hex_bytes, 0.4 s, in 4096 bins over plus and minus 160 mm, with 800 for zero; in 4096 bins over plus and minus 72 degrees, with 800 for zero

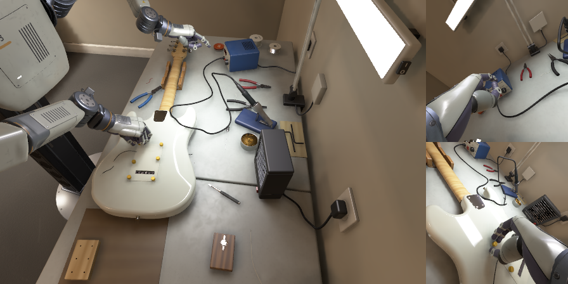R -252 633 493, 0 100 -1, 93 0 36, 17, tips 15 31 124, 24 62 125, 7 63 125, -10 40 66, -21 39 59. L -79 578 938, 36 93 9, -90 37 -22, 0, tips 33 -78 94, 29 -110 121, 5 -40 64, -10 -37 59, -22 -37 54. Base. Camera 716, 0 79 61, 100 0 0

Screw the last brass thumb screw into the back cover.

8018078007FD8047F6D2A800800800800800800800800800800800800800800800800800800800800800FFF800800800800800800800800800800800800800800800800800800
